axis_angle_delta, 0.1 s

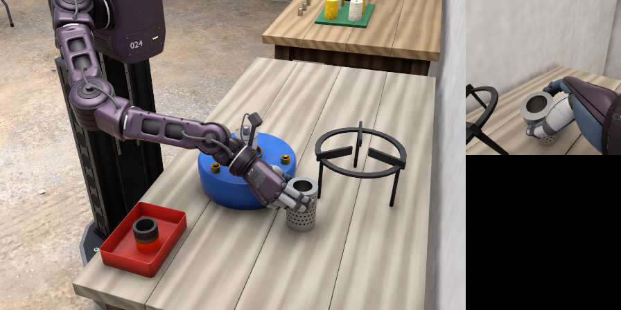R 730 -104 879, 41 68 -60, 85 -52 0, 56, tips 13 3 104, 20 71 106, 5 72 105, -8 34 56, -18 33 50. Base. Camera 1173 -723 1474, -59 58 -55, 72 70 -3

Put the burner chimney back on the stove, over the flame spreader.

position: 0.0 0.0 0.0; gripper: 4.0; thumb: 0.1 2.0 -0.1; index: -0.1 -0.2 0.0; middle: 0.0 -0.7 -0.1; ring: 0.0 0.0 -0.2; little: 0.0 0.0 -0.1
